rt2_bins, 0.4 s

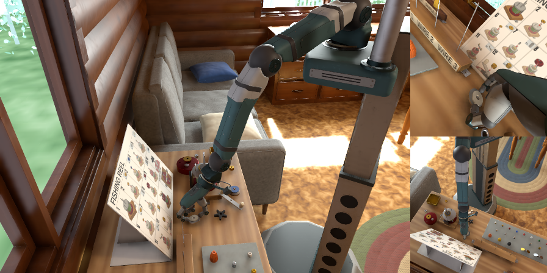R 360 510 7, -8 6 -99, 64 76 -1, 21, tips 17 22 107, 17 71 109, 7 45 64. Base. Camera -72 1126 839, 44 -72 -54, -86 -51 -1

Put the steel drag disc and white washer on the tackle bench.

0 128 127 128 128 128 128 239 128 128 128 128 128 128 128 128 128 128 128 128
